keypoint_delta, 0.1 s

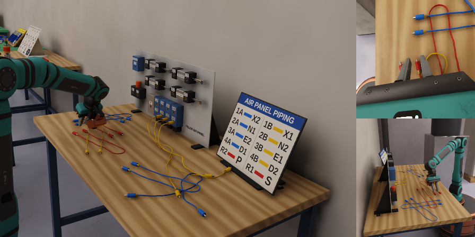R -411 570 1552, -38 84 39, 72 0 69, 24. Base. Camera 617, 2 32 95, 100 -5 0

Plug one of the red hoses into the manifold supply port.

R495522505500501502501500501 B500500500
